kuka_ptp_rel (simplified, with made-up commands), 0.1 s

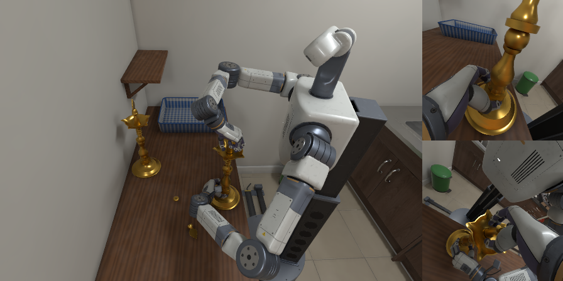R joints 95 -5 -88 85 131 -101 -102, 329 101 1121, 0 0 -100, -96 -28 0, 34, tips 15 22 124, 24 71 126, 6 71 125, -10 40 66, -21 39 60. L joints 24 50 -59 98 118 -54 -35, 332 102 850, -61 -46 -64, -53 84 -10, 41, tips 15 -19 124, 24 -78 126, 8 -71 126, -10 -40 59, -21 -40 53. Torso joints 770. Base. Camera 261 772 1721, 16 -75 -64, -97 -24 4

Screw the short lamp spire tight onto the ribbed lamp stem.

R: PTP_REL {A1 -0.12, A2 -0.30, A3 0.17, A4 -0.06, A5 -0.43, A6 -0.98, A7 -1.45}
L: PTP_REL {A1 0.05, A2 -0.09, A3 -0.06, A4 -0.03, A5 -0.10, A6 0.04, A7 0.11}
L: GRIP(26.3)
